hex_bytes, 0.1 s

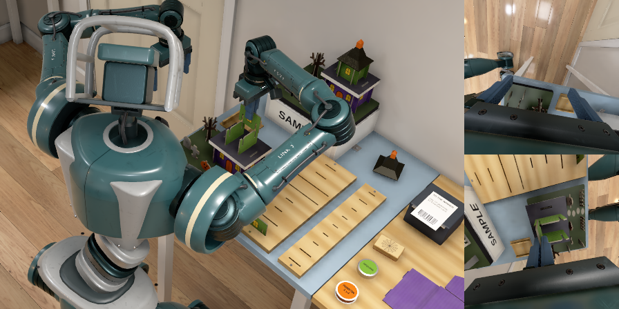R 152 1137 1284, -1 100 0, -69 0 -72, 2. L -71 1158 1440, 0 100 0, 69 0 72, 110. Base. Camera 1320, 6 71 70, 100 -9 0

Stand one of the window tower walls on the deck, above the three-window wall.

7FF7FF886800800800FFF800800800800800800000800800800
